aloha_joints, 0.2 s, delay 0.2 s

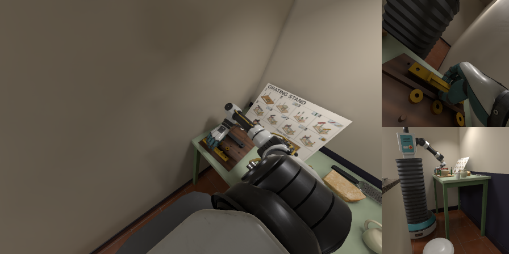R joints 6 51 73 103 -102 -105, 306 -410 889, -3 30 -95, -9 95 31, 29, tips 15 27 124, 21 70 125, 4 71 125, -12 71 122, -27 74 110. Torso joints 449. Base. Head -36 49. Camera 53 -51 1548, 53 -38 -75, -59 -81 0
[0.107, 0.887, 1.279, 1.796, -1.789, -1.824, 0.30, 0.015, 0.027, 0.124, 0.021, 0.070, 0.125, 0.004, 0.071, 0.125, -0.012, 0.071, 0.122, -0.027, 0.074, 0.110, 0.449, 0.000, 0.000, 0.000, -0.626, 0.851]

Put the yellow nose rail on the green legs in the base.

[0.107, 0.887, 1.275, 1.798, -1.789, -1.827, 0.25, 0.015, 0.030, 0.124, 0.021, 0.067, 0.126, 0.004, 0.068, 0.125, -0.012, 0.064, 0.122, -0.027, 0.065, 0.110, 0.448, 0.000, 0.000, -0.001, -0.626, 0.851]
